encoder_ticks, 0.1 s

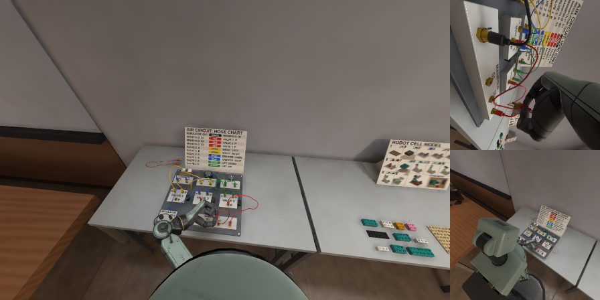R joints -48 -3 102 -76 -103 12, 434 52 123, -4 -92 -38, 100 -6 6, 0, tips 23 41 128, 25 66 131, 8 54 75, -13 52 67. Torso joints 755. Base. Head 3 44. Camera 112 4 889, 72 4 -70, 5 -100 0
1502,2008,3205,1188,872,2182,0,23,41,128,25,66,131,8,54,75,-13,52,67,755,0,0,2048,2082,2550

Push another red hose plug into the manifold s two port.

1508,1991,3181,1196,889,2220,0,24,49,125,27,58,126,8,54,74,-13,52,66,755,0,0,2048,2083,2550
